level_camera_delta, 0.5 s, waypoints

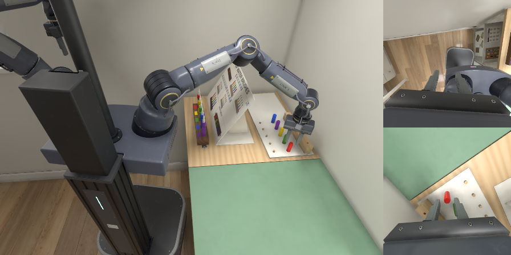R 441 728 714, 0 100 0, -91 0 42, 34. L -516 383 913, 0 100 0, 99 0 -15, 40. Base. Camera 806, -1 67 74, 100 2 0

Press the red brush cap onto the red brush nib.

R499533499500500500466 L500500500500500500500 B500500500
